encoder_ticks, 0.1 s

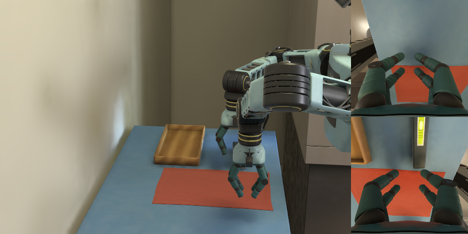R joints 69 58 -79 126 -103 90 63, 380 -185 76, 0 0 -100, -100 -5 0, 42, tips 19 -29 132, 19 30 132, -19 30 132, -19 -29 132. L joints 118 43 -128 133 -86 63 82, 336 138 87, 0 -1 -100, 100 -1 0, 19, tips 19 18 131, 19 -18 131, -19 -18 131, -19 18 131. Torso joints 718. Base. Camera 363 1564 754, 11 -94 -31, -99 -12 0
2836,2710,1144,3478,874,3074,2769,42,19,-29,132,19,30,132,-19,30,132,-19,-29,132,3391,2534,595,3560,1066,2767,2979,19,19,18,131,19,-18,131,-19,-18,131,-19,18,131,718,0,0,2048

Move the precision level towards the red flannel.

2818,2835,1153,3511,886,3042,2673,65,19,-41,132,19,40,131,-19,40,131,-19,-40,131,3391,2534,595,3561,1066,2767,2980,19,19,18,131,19,-18,131,-19,-18,131,-19,18,131,718,0,0,2048
